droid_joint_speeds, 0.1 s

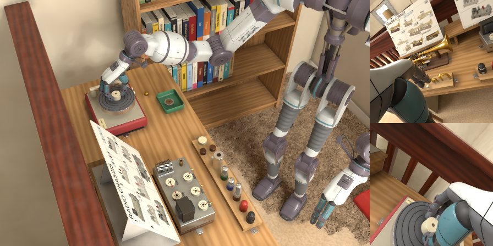R joints 22 28 20 96 19 -82 5, 642 -607 156, 0 -1 -100, 92 -39 1, 28, tips 22 34 153, 34 82 154, 9 83 154. L joints 61 78 -71 125 43 -58 58, 556 356 213, 0 0 -100, -100 0 0, 119, tips 21 14 152, 30 -130 154, 6 -130 154. Torso joints 569. Base. Camera 1369 478 1404, -48 -45 -75, -68 73 0

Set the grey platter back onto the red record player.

[-0.06, -0.04, -0.01, -0.08, -0.02, 0.15, -0.01, 0.89, 0.000, 0.000, 0.000, 0.000, 0.000, 0.000, 0.000, 0.000, 0.000, 0.00, 0.01, 0.00, 0.00, 0.00, 0.01, 0.00, 0.00, 0.000, 0.000, 0.000, 0.000, 0.000, 0.000, 0.000, 0.000, 0.000, 0.000, 0.000, 0.000, 0.00]
